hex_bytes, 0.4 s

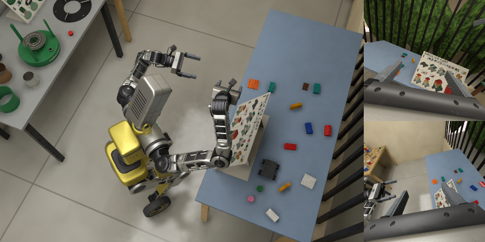R 152 1375 798, 28 56 78, 94 0 -34, 84. L 6 1546 1010, 97 16 -21, -19 -10 -98, 110. Base. Camera 1914, -4 91 42, 100 4 0

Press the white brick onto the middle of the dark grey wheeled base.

8008008008008008003C8800800800800800800000BDF7A25A5
